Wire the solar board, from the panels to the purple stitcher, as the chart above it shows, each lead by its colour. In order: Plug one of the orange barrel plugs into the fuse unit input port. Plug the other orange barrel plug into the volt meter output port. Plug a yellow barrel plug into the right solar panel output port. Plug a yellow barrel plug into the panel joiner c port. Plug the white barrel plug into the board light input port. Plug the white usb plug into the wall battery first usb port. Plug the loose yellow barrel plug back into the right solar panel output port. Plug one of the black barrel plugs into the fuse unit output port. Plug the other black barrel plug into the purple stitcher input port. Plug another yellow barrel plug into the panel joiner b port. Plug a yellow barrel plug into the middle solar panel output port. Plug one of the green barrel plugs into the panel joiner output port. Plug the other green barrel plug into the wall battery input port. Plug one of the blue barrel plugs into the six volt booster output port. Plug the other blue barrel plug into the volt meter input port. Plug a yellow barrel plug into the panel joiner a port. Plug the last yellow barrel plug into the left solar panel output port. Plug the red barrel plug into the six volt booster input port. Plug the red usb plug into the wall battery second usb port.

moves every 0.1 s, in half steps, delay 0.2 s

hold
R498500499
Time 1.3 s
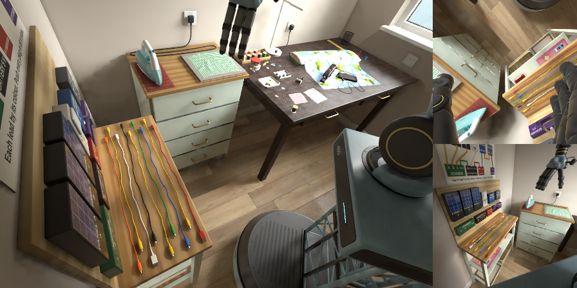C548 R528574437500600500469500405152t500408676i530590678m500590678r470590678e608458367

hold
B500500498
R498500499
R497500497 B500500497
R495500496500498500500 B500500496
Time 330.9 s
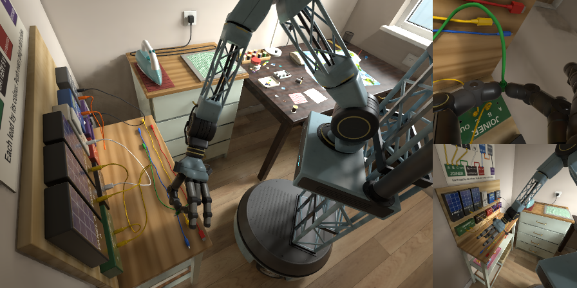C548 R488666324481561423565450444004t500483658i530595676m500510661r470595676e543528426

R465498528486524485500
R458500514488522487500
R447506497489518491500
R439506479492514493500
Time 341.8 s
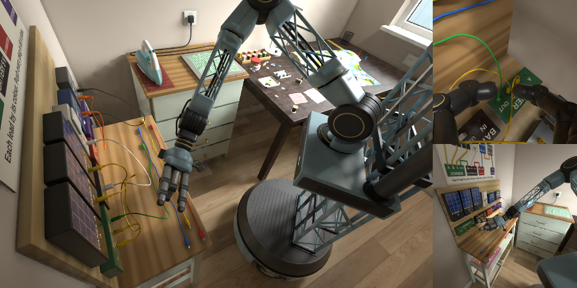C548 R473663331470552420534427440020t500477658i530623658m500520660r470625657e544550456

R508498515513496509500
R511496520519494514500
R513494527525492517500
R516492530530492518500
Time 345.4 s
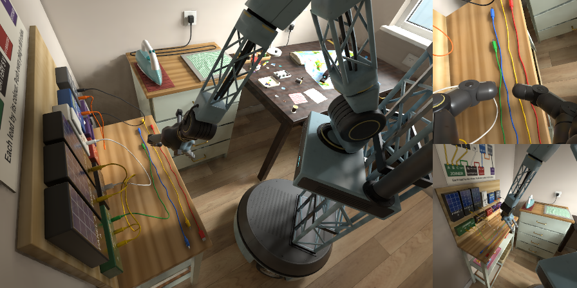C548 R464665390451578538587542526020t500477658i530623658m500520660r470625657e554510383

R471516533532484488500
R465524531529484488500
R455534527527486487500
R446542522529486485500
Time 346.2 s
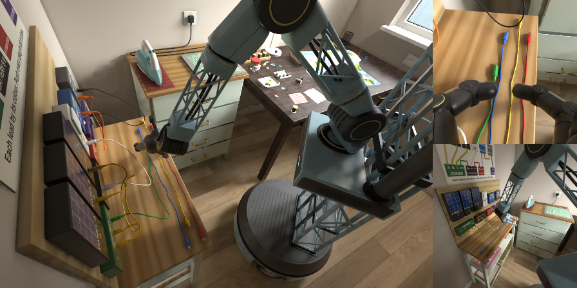C548 R447677403456568559582504557020t500477658i530623658m500520660r470625657e536528377

R472524505511494494500
R483516504505496497500
hold
hold
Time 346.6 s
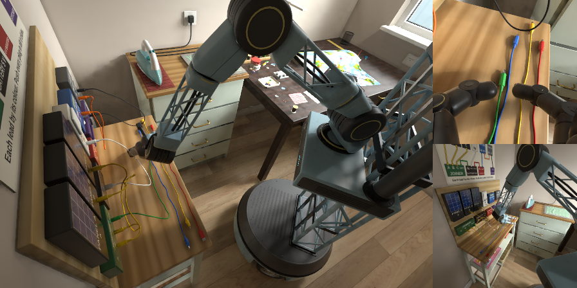C548 R439684405457564564578491561020t500477658i530623658m500520660r470625657e527540374

hold
hold
R495504503
R491510508
R484518512500502500500
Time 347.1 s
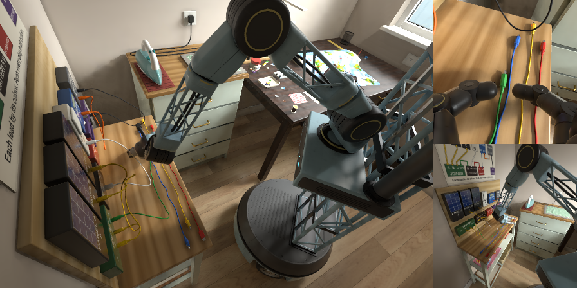C548 R438684406457564563578492562020t500477658i530623658m500520660r470625657e527541374

R481524515
R484526515500502500500
R488522511500502500500
R495520506
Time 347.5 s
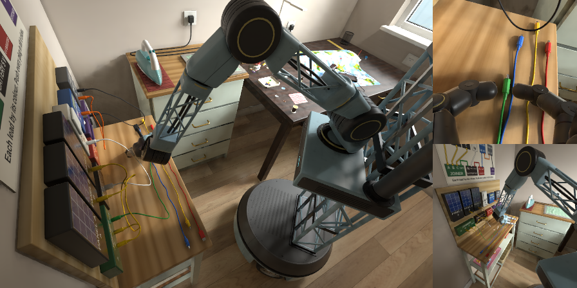C548 R435689408458564564579491561020t500477658i530623658m500520660r470625657e524545375

R497516503
R500512500
R501508498
hold
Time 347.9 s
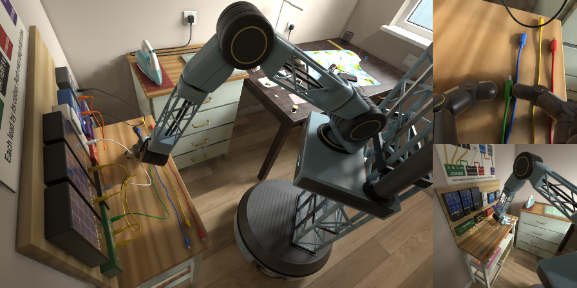C548 R434693409458564564579491560020t500477658i530623658m500520660r470625657e522549375

hold
R503508500t500501501m500498500
Rt500504500m500495500
R503510500
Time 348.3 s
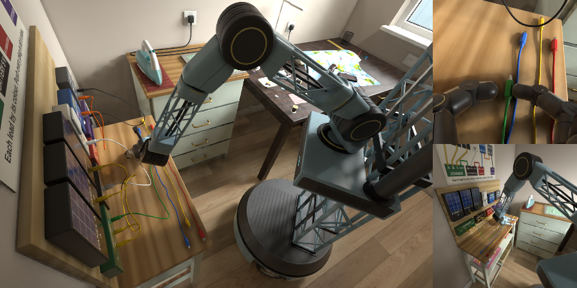C548 R433693409458564564580492560019t500478657i530623658m500520660r470625657e522549375

Rm500495500
Rt500503501m500501500
R504510501t500503501
Rt500503501
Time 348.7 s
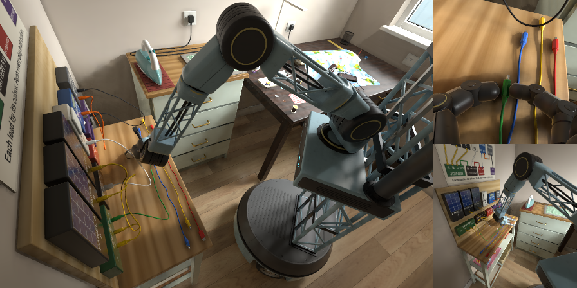C548 R433693409458564564580492560012t500481657i530623658m500515660r470625657e521549375

Rt500504500
R504504501t500504500
R506498502t500504500
R503490503t500503500
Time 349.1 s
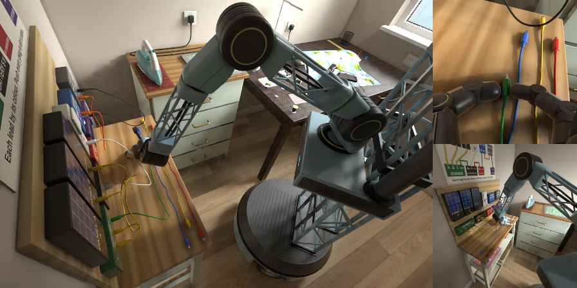C548 R433693409458564564580492560012t500483657i530623658m500518660r470625657e522549375

R502480501t500503500
R500472500t500503500e509482508
R500466500t500503500e512478511
R499468502t500503500
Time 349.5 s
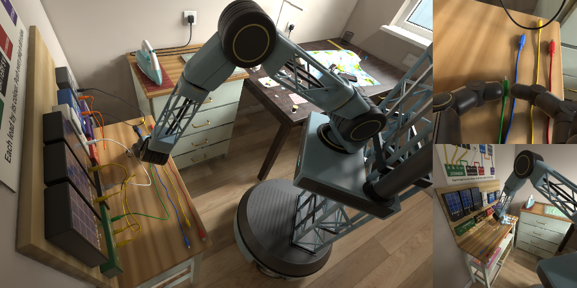C548 R434689409458564564579491560008t500487657i530623658m500518660r470625657e523546376

R500472500t500503500
R500482500t500499500i500501499m500497499r500499501
Rt500503498i500498501m500490496r500496504
Rt500501500i500501499m500497500r500499500
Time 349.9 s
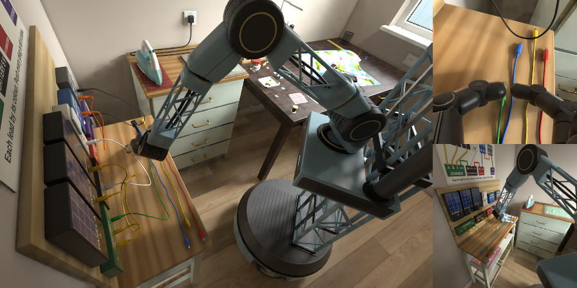C548 R434683409458564564579491560005t500490657i530623658m500518660r470625657e525543377

Rt500502501m500497501
Rt500493501m500502502r500503497
R501502498500502500500t500489501i500505496m500505501
R501506498499504502500t500488500m500507500r500505496
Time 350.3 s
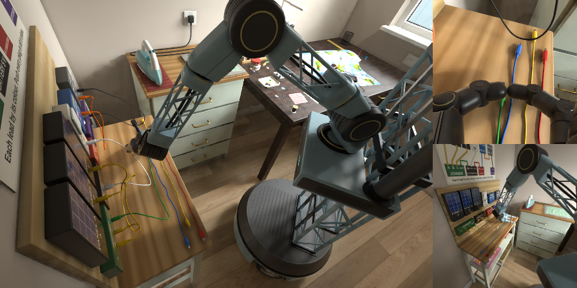C548 R434683409458564564579491560000t500490658i530621660m500513660r470620661e526542377

R501510496497504503500i500502498m500506500r500505496
R502512494499506504500
R502510494499506504500r500501499
R503506497499504502500r500501499
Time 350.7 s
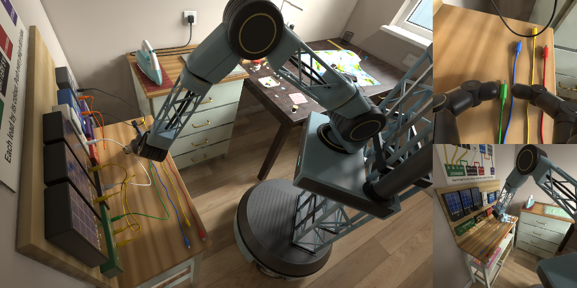C548 R434685408459564565582493557018t500479658i530624657m500520660r470624658e525544376

hold
hold
hold
R497506503
R496512505
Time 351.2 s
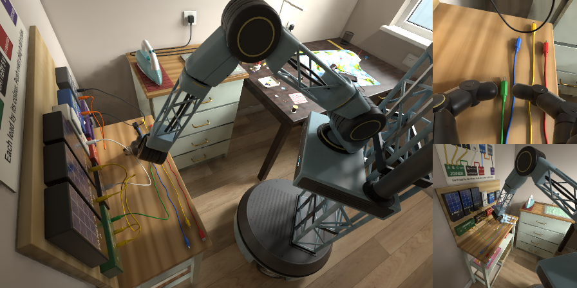C548 R435686408460564565583494556019t500478658i530624657m500520660r470623658e524544376

R498522506
R498526506500502500500
R499524504
R499518502
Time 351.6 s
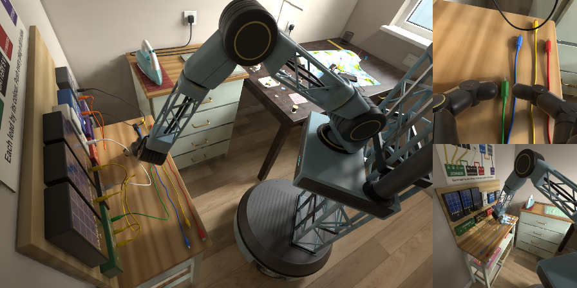C548 R434690409460564565583494556019t500478658i530624657m500520660r470623658e523547376

R500512500
R500510500
hold
Rr500499501
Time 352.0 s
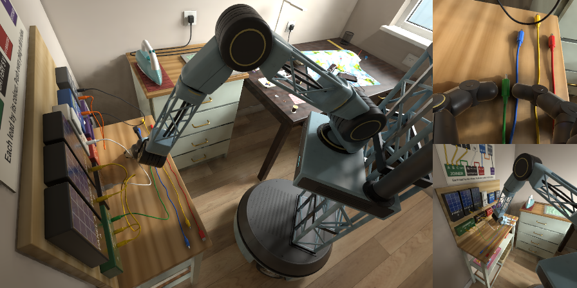C548 R434693409461564566583494555019t500478657i530624657m500520660r470624658e521550375

hold
Rt500499501
Rt500501501m500498500r500501498
R503508500t500504501m500495500
R503510500r500501499
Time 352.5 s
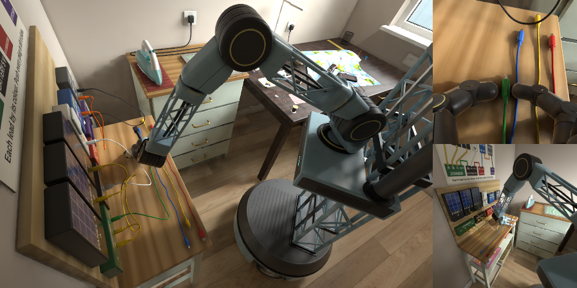C548 R433693409461564566583494555019t500478657i530624657m500520660r470624658e521550375

R500512500t500504500m500495500
R500514500t500504500m500495500
Rm500495500
Rt500503501m500495500
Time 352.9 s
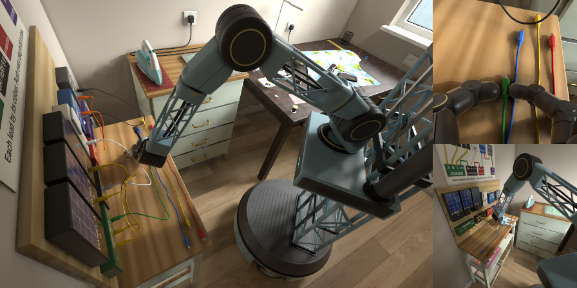C548 R433693409461564566583494555011t500481657i530624657m500516660r470624658e521550375

Rt500503501m500498500
Rt500504501m500500499
R502508501t500501499m500495497
R502500501t500506496i500495504m500487493r500497503
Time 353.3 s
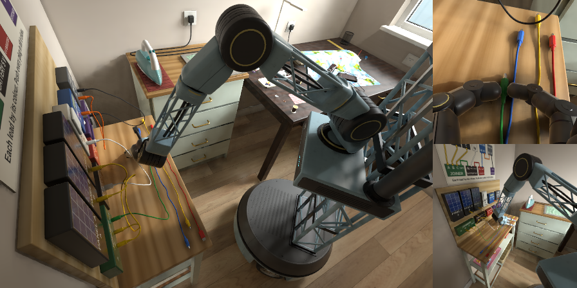C548 R433693409461564566583494556007t500483658i530624657m500513661r470624657e521550375

R502492501t500510493i500493506m500480488r500493506
R502482501t500512493i500493506m500479487r500490508
R500474500i500492506m500479487r500490508
R500468500t500513492i500492506r500493505
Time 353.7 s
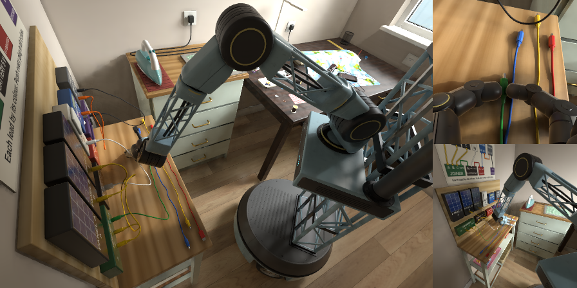C548 R434692409461565566583494555004t500484658i530620661m500512659r470619662e522549375

R500466500t500511493i500492506m500482489r500496503
R502470501t500508495i500492505m500487493r500496502
R500482500t500506497i500492505m500491496r500496503
Rt500506496i500492505
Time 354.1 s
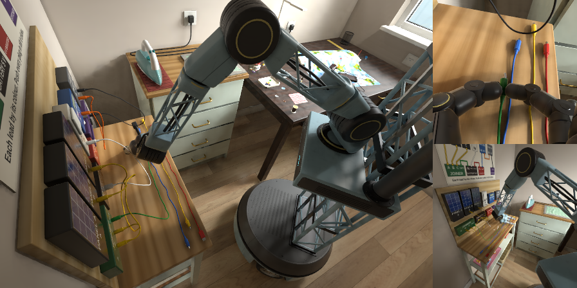C548 R434685409461564566583494555003t500484658i530611668m500510659r470610669e525544376

Ri500492504m500491495r500496502
Ri500495503r500499500
R502500501
R507498501497498500500i500497501r500497501e504490514
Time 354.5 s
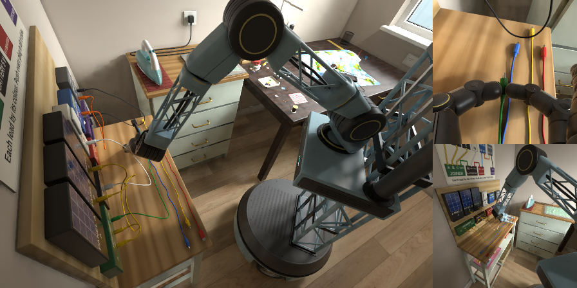C548 R434684409461564566583494555003t500484658i530600674m500510660r470604672e525543376

R513494501493496499500i500499500r500495503
R526486501487492497500i500499500r500494503
R537482497482488493500i500497501r500495502
R547474498477484493500m500490494r500497501
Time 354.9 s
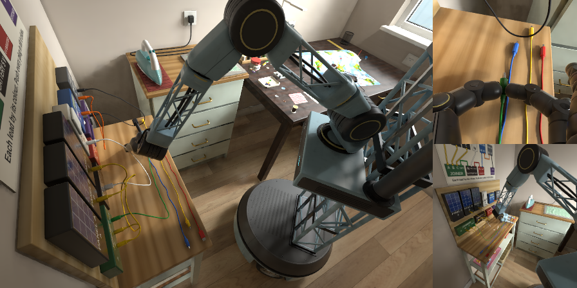C548 R436683409460567563582496557003t500484658i530598675m500510660r470602673e527539380

R552472498473482492500t500508495m500487493r500497501
R552472492470478492500t500509494m500486491r500497501
R547476485470476492500t500511494m500484490
R542480479470476492500t500512492m500482488
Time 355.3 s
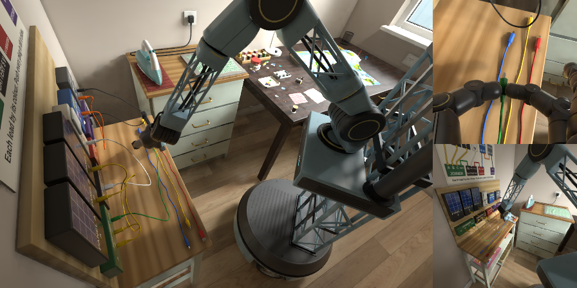C548 R446678408457578545574502567004t500484658i530595676m500510660r470597675e538524389

R535484472470476495500t500513492m500480487
R529486467470474495500
R526488467471474496500t500514491m500478486
R523488467472476499500
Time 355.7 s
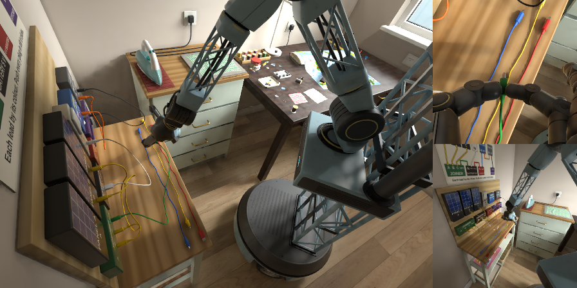C548 R454674402454587520561515578004t500484658i530595676m500510660r470595676e548516398

R526492470474478499500
R522492474479478500500e521500574
R520494475480480501500e518506580
R517494478483482501500e516512583
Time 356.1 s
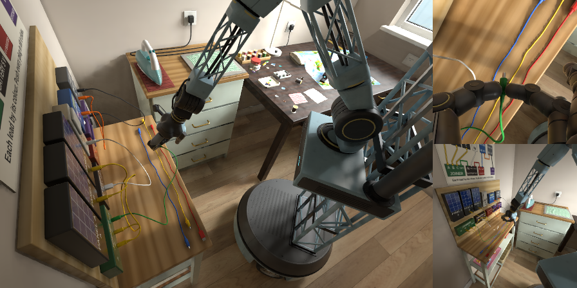C548 R459672395454589496548529583004t500483659i530595676m500510660r470595676e553513411

R515492476483482501500e520516587
R515492476482482503500e519522591
R517492475482480503500
R519490472482480505500
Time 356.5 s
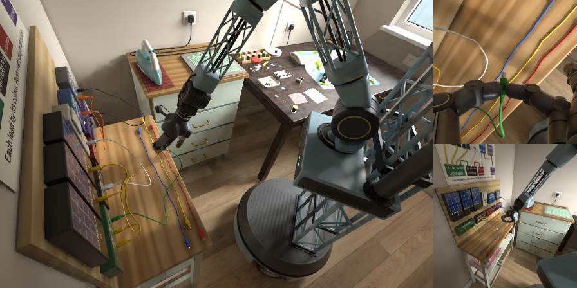C548 R463671389454587480536539585004t500483659i530595676m500510660r470595676e557516428

R523490467481478507500
R525488466478474507500
R521488457477472509500
R518490452475472510500
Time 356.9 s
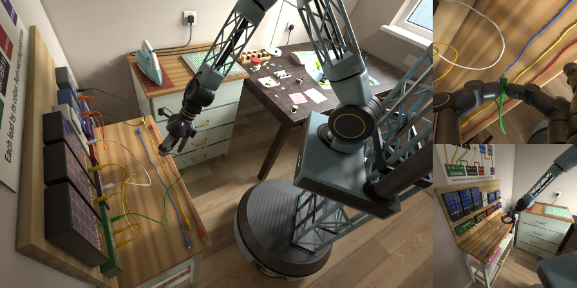C548 R468669383456581462522551583004t500483659i530595676m500510660r470595676e561522446

R508492448475472513500
R497492442477470514500
R484496436477470514500
R474498430477472517500
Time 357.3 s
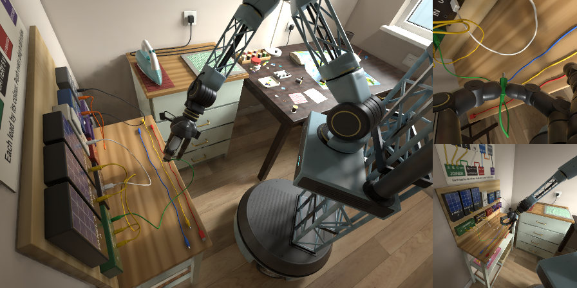C548 R471666371460570441500564577004t500483659i530595676m500510660r470595676e561536462

R467498429477474517500
R464498432480478517500
R462498437484482515500
R458500448488488511500
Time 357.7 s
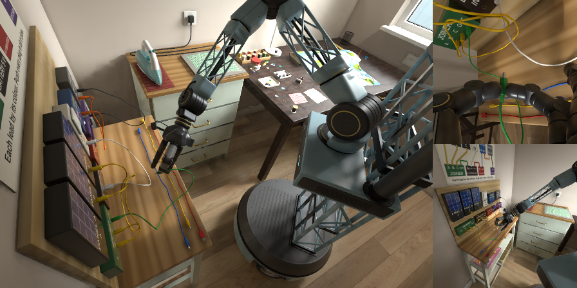C548 R465665356467555424477574564004t500483659i530595676m500510660r470595676e552554468

R453500456492492506500
R451500462495496503500t500514492m500480487
R451500471t500513492i500499500m500481489r500499501
R454500473t500512493m500483490
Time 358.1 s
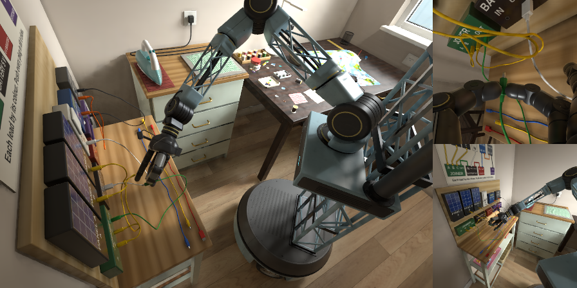C548 R457665346470548417467576556004t500483659i530595676m500510660r470595676e545562466

R457500476t500510494i500499501m500485492r500498501
R463500481t500508495m500489494
R475498489r500499500
R485498493r500501499
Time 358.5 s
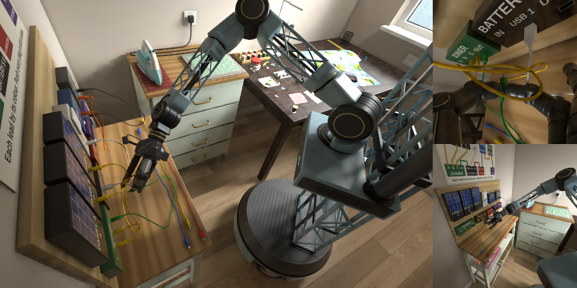C548 R447665339471547417466577555004t500483659i530594676m500510660r470594677e537564458

Ri500500499
hold
hold
hold
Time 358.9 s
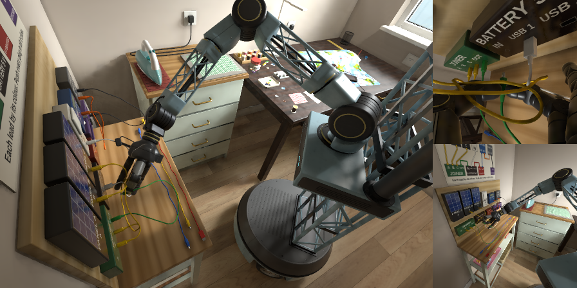C548 R443665337470547417466577555004t500483659i530593677m500510661r470594676e535565455

hold
R493500496
R484502491500500497500
R473502485498498496500
R466502484498498496500t500509495i500501500m500487493
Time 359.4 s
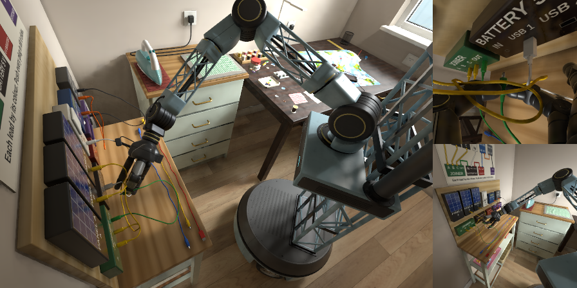C548 R442665337470547417467577555004t500483659i530594676m500510661r470594676e534565453

R468502485498498496500t500510494m500485491r500501500
R475500486t500512493m500483490
R481500491t500513492m500481488
R485500493t500512493m500482489r500499501
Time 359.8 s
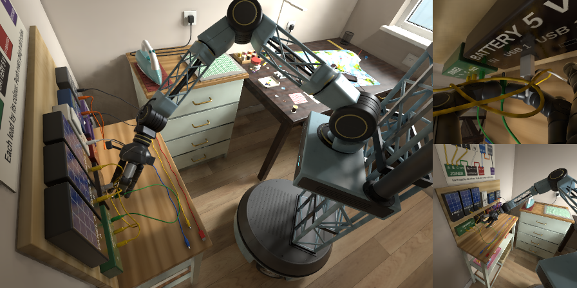C548 R436666334473546416468579553004t500483659i530595676m500510661r470594676e530565448

R490500496t500509495i500498501m500487493r500497501
R493500496i500499501m500486492r500498501
Rt500511493m500484490r500499500
Rt500512493m500482489r500501499
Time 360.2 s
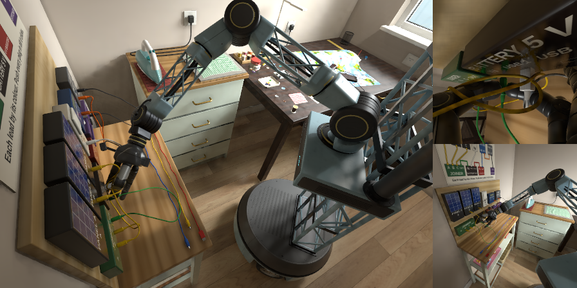C548 R433666332473546416468579553004t500484659i530594676m500511661r470593677e528566445

Rt500514492m500480487
Rt500515491i500500499m500478486
Rm500477485r500501500
hold
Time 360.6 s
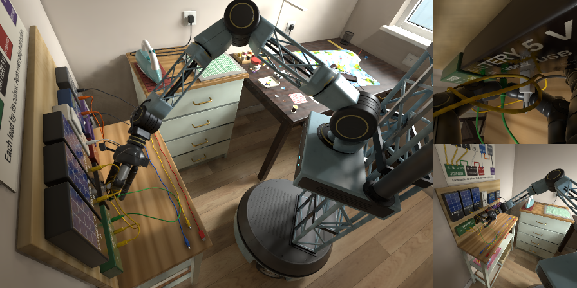C548 R433666332473546416468578553003t500484659i530594677m500510661r470593676e528566445

Ri500501500
R498500499
hold
Ri500502499m500480486r500502499
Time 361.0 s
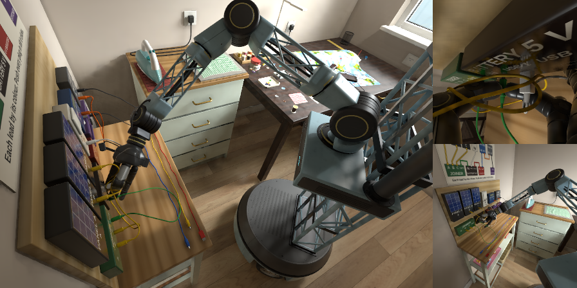C548 R433666332473546416468578553003t500484659i530595676m500510661r470594676e528566445

R500500500t500507495i500513493m500490492r500513493
R502500501500500497500t500498498i500521488m500504498r500521488
R503502500t500494499i500525483m500510499r500523486
R505504494501502498500t500494499i500518487m500511500r500519486
R507504492t500495500i500511491m500509501
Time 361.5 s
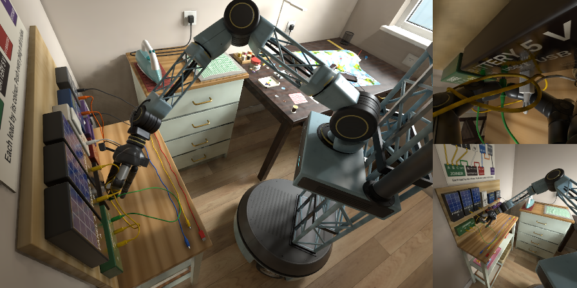C548 R433666332473547416469579553004t500483658i530610668m500511659r470610668e528566444

R508504491501502498500t500498500m500503501
R507506492
Rm500499500
R504504498500500497500r500502499
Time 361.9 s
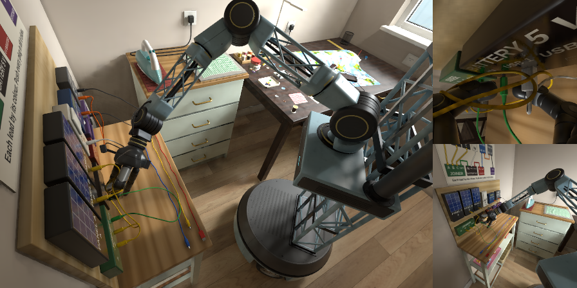C548 R434667331472548417470578555019t500478658i530624657m500520660r470623658e528565444

hold
Rr500501499
Rr500502498
hold
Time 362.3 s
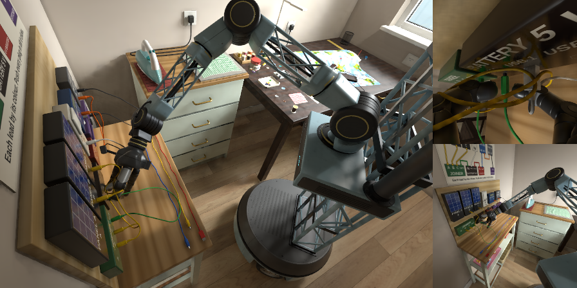C548 R434667330473549417471578555019t500478658i530624657m500520660r470623658e528564443

R501504498t500501500m500499500
Rt500505500m500495500
Rr500501499
Rm500495500
Rt500504500m500495500
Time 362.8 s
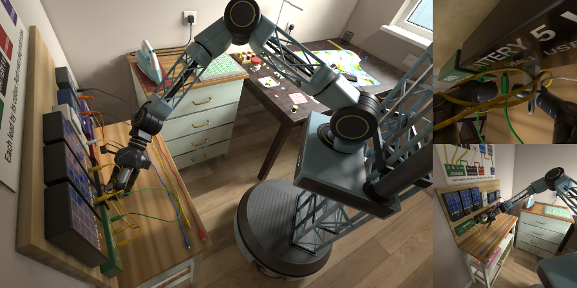C548 R434667330473549417471578555016t500479658i530624657m500519660r470623658e528564443

Rm500499500
Rt500501499i500499501m500496498
Rt500506496i500496504m500487493r500496504
Rt500511493i500493506m500479488r500492506
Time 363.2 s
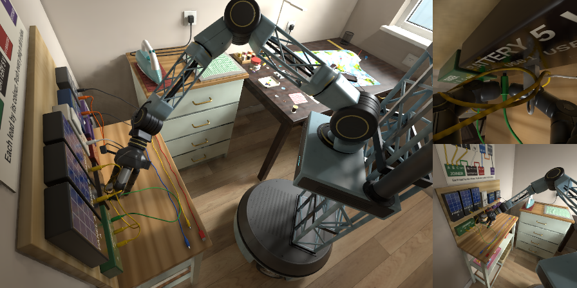C548 R434667330473549417471578556009t500483658i530624657m500515661r470623658e528564443

Rt500513492i500492506m500478486
Ri500492506m500479487r500492506
R500500500t500510495i500492506m500483490r500492505
R498498499i500492505r500492505
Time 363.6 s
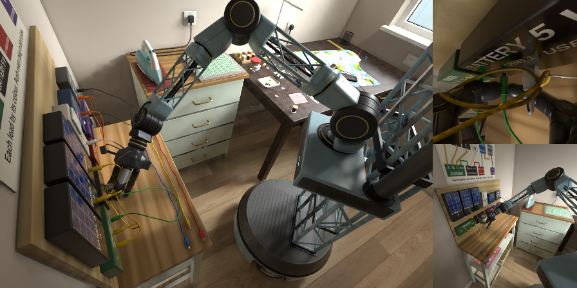C548 R434667330473549417471578555005t500484657i530617663m500513660r470616664e528565443

R495498496i500492505r500492505
R491500495t500507497i500492505m500487493r500492505
R488502492t500509496i500492505m500485492r500492505
R487502491t500510495i500492505m500483490r500492504
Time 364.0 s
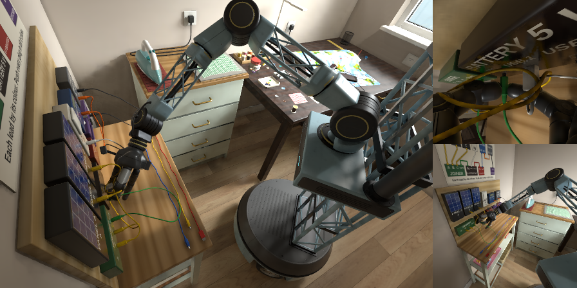C548 R434667330473548417471579555005t500484657i530608669m500513660r470607670e527565443

R486502488t500511494i500491504m500481489r500491504
Rt500512493m500479487
R494500498t500512494i500495502m500479488
R499500502
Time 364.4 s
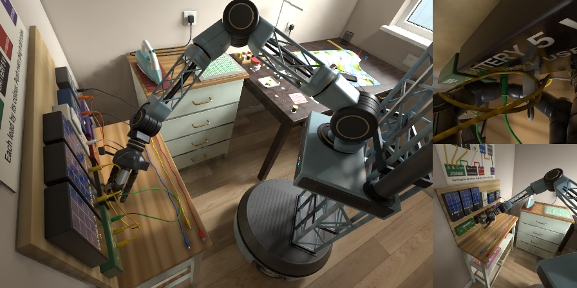C548 R433667329473548416471579554005t500484656i530597675m500513659r470597675e527566442

R500498503
R503498503
R503500503
Rt500511495m500481489
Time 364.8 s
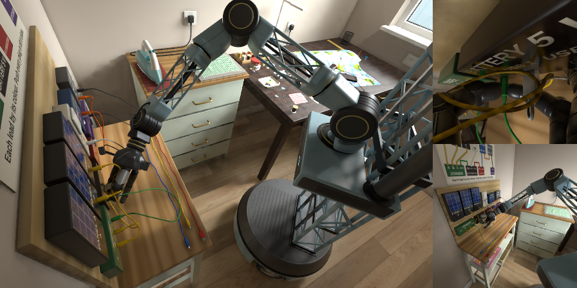C548 R433667330473548417471579555005t500484656i530594676m500513659r470595676e527565442

Rt500512493m500479487
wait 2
R502500501t500509495i500507497m500484490r500507497
Rt500501499i500520489m500496497r500519490
Rt500495501m500506500r500524486
R502498501t500494501i500520487m500508500r500521486
